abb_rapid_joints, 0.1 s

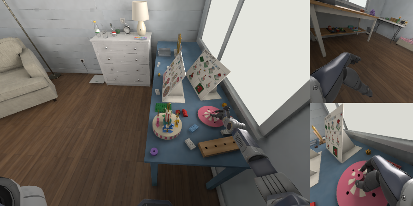R joints 49 45 -65 43 49 -13 56, 695 -387 807, 60 47 -64, 62 -78 0, 15, tips 14 24 124, 16 64 126, 7 44 68, -10 40 60, -21 39 55. L joints -42 -37 2 67 -28 -84 -134, 46 438 629, 37 67 -64, 87 -49 0, 96, tips 15 12 123, 21 -106 124, 4 -106 125, -13 -107 122, -28 -104 102. Torso joints 607. Base. Head 3 45. Camera 114 4 1471, 71 4 -71, 5 -100 0
T_ROB_R: MoveAbsJ [48.6,44.8,-65.0,43.3,48.8,-12.5,55.8], vmax, fine, tool0;
T_ROB_R: g_MoveTo 14.8;
T_ROB_R: Set_thumb [14.2,24.3,124.2];
T_ROB_R: Set_index [15.7,64.5,125.8];
T_ROB_R: Set_middle [6.7,43.7,67.9];
T_ROB_R: Set_ring [-9.5,39.8,60.0];
T_ROB_R: Set_little [-20.8,39.1,54.5];
T_ROB_L: MoveAbsJ [-42.1,-37.4,1.6,67.2,-28.1,-84.2,-133.7], vmax, fine, tool0;
T_ROB_L: g_MoveTo 96.0;
T_ROB_L: Set_thumb [15.0,12.0,123.1];
T_ROB_L: Set_index [21.1,-105.7,124.2];
T_ROB_L: Set_middle [4.0,-106.2,125.3];
T_ROB_L: Set_ring [-12.6,-106.9,121.5];
T_ROB_L: Set_little [-28.2,-104.4,102.2];
Set_torso [607.2];
Set_base [0.0,0.0,0.0];
Set_head [3.1,45.0];

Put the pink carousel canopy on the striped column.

T_ROB_R: MoveAbsJ [51.0,42.7,-60.3,53.7,36.0,-21.1,63.9], vmax, fine, tool0;
T_ROB_R: g_MoveTo 0.0;
T_ROB_R: Set_thumb [16.6,42.9,119.5];
T_ROB_R: Set_index [18.3,45.7,119.8];
T_ROB_R: Set_middle [6.7,43.7,65.3];
T_ROB_R: Set_ring [-9.6,39.9,58.6];
T_ROB_R: Set_little [-20.5,39.0,53.3];
